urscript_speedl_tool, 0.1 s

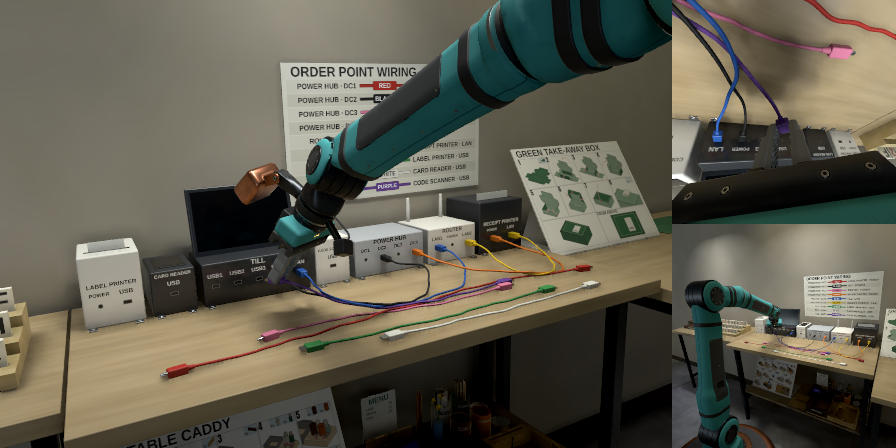R -110 250 863, -49 82 29, -51 0 -86, 16. Camera 330, -1 19 98, 100 5 0

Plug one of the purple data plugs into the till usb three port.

speedl(in_tool([-0.023, -0.012, 0.020, 0.36, 0.02, 0.57]), a=5)
rq_move(255)
